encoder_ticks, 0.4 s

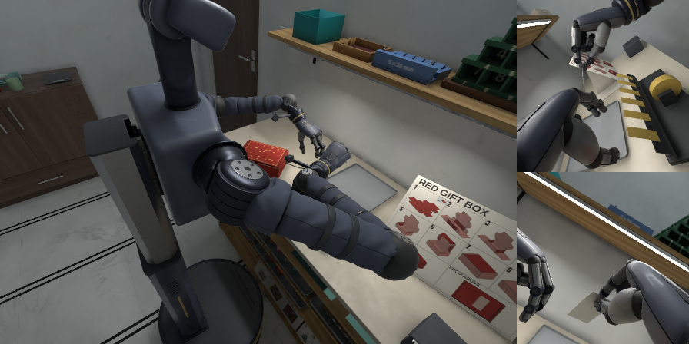R joints 67 44 -100 125 -35 -71 107, 549 -68 267, 78 26 -57, 57 8 82, 0, tips 16 43 122, 17 52 125, 6 45 63, -10 43 56, -22 41 51. L joints 49 37 -52 94 94 -57 -43, 539 60 188, 6 -30 -95, -20 93 -31, 60, tips 15 -10 124, 24 -84 125, 6 -85 125, -10 -40 66, -21 -40 59. Torso joints 780. Base. Camera -70 -524 807, 39 63 -67, 86 -51 2
2809,2553,912,3474,1650,1239,3262,0,16,43,122,17,52,125,6,45,63,-10,43,56,-22,41,51,2609,2475,1458,3117,3113,1399,1562,60,15,-10,124,24,-84,125,6,-85,125,-10,-40,66,-21,-40,59,780,0,0,2048

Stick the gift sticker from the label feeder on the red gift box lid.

2809,2555,912,3475,1649,1239,3263,0,19,62,114,22,27,111,6,45,63,-10,43,56,-21,41,52,2609,2474,1458,3118,3112,1399,1564,60,15,-10,124,23,-84,125,6,-84,125,-10,-40,66,-22,-40,60,780,0,0,2182
